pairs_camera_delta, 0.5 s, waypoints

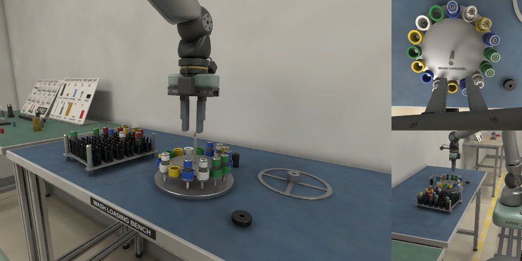R -8 -9 487, -3 98 21, 90 11 -42, 27. Camera 243, 3 -98 -21

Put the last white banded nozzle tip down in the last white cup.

position x=-152 y=-27 z=+103 rotation rx=+0.2 ry=-4.6 rz=-0.6
